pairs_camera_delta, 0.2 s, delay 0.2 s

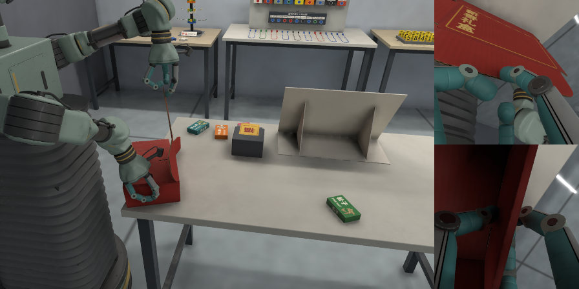R -201 161 1018, 37 81 46, -5 51 -86, 3, tips 0 -16 144, 6 2 142, -4 4 142. L -154 -161 1025, 5 93 37, 92 11 -38, 10, tips 0 -1 146, 16 -10 108, -17 -10 109. Base. Camera 1469, 1 -86 -50

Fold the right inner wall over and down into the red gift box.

R: position x=-3 y=+0 z=+0 rotation rx=-0.2 ry=+0.4 rz=+0.8 grip=+20 thumb thumb_x=+0 thumb_y=+25 thumb_z=-16 index index_x=-27 index_y=-14 index_z=-25 middle middle_x=+26 middle_y=-17 middle_z=-25 | L: position x=-49 y=+5 z=+15 rotation rx=-0.5 ry=+4.5 rz=-1.0 grip=+1 thumb thumb_x=+0 thumb_y=+1 thumb_z=+0 index index_x=+0 index_y=+1 index_z=+0 middle middle_x=+0 middle_y=+0 middle_z=+0 | base forward=+0 left=+0 turn_left=+0.0
